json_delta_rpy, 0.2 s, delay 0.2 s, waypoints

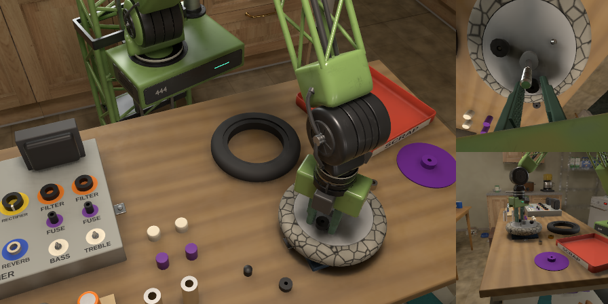R 817 -88 67, 0 0 -100, 91 41 0, 30. Base. Camera 1106 -507 769, -55 40 -73, 58 81 0

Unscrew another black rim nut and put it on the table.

{"arm": {"position": {"x": 0.1, "y": -0.3, "z": -0.1}, "rotation": {"roll": 0.0, "pitch": 0.0, "yaw": -20.0}, "grip": 0.28}, "base": {"forward": -0.1, "left": -0.2, "turn_left": 0.0}}
